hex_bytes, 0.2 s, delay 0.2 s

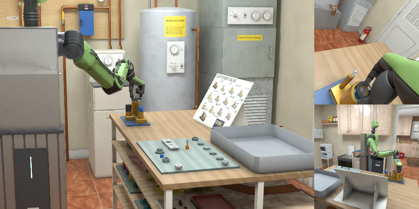R -117 451 2630, 1 100 0, 74 0 68, 21, tips 14 21 125, 15 71 125, 6 44 68, -10 41 61. Base. Camera 1401, 0 18 98, 100 0 0

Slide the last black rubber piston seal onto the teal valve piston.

800800800800800800EDB800800800800800800800800800800800800800800800
